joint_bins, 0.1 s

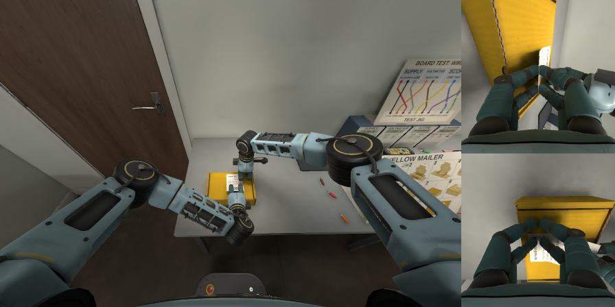R joints 83 10 -115 62 96 -63 -129, 534 -62 852, 1 0 -100, -100 -2 -1, 2, tips 19 -9 131, 19 9 131, -19 10 131, -19 -9 130. L joints 70 4 -123 99 8 -90 -56, 451 -20 866, 85 2 -53, 53 1 85, 0, tips 18 6 130, 19 -5 130, -19 -5 130, -19 6 130. Torso joints 761. Base. Head 0 48. Camera 131 -1 1460, 67 0 -74, 0 -100 0

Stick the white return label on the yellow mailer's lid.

128 128 128 128 128 128 128 7 128 128 128 128 129 127 128 128 128 128 128 128 128 128 128 128 128 128 128 0 128 130 128 128 127 128 128 126 128 128 129 128 128 128 128 128 128 128
